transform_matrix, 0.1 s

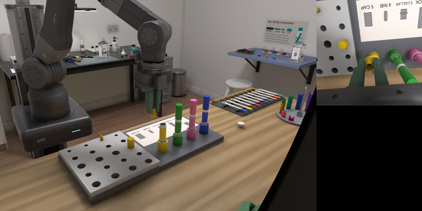R 469 223 156, -1 0 -100, -6 100 0, 16. Camera 1061 -174 464, -75 53 -39, 57 82 1
matrix: -0.998 -0.059 -0.006 0.469 -0.059 0.998 -0.005 0.223 0.006 -0.004 -1.000 0.156; gripper: 0.016

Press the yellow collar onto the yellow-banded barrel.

matrix: -0.998 -0.058 -0.001 0.499 -0.058 0.998 0.001 0.233 0.001 0.001 -1.000 0.162; gripper: 0.008
